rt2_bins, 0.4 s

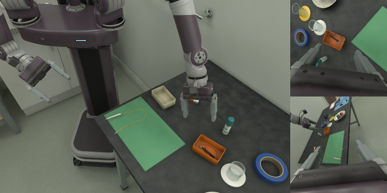R 398 43 248, 39 82 -42, 74 -55 -39, 94. L 427 555 167, 38 18 -91, -36 -88 -32, 94. Camera 938 386 806, -68 -4 -73, -6 100 0

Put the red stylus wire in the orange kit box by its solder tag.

0 128 128 128 128 128 128 0 117 115 145 130 124 128 0
